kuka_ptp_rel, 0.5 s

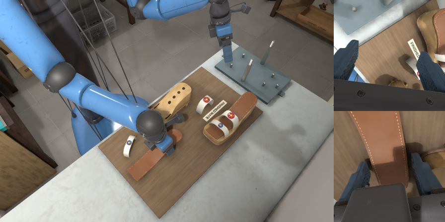R joints -7 14 81 11 -91 108, 526 -118 38, 3 20 -98, -98 18 0, 69. L joints 8 9 114 0 -103 -149, 531 279 191, 34 5 -94, 60 -78 18, 94. Torso joints 747. Camera 725 -377 809, -30 43 -85, 81 58 1

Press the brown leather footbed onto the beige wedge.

R: PTP_REL {A1 -0.19, A2 -0.20, A3 0.24, A4 -0.40, A5 0.29, A6 0.12}
R: GRIP(45.7)
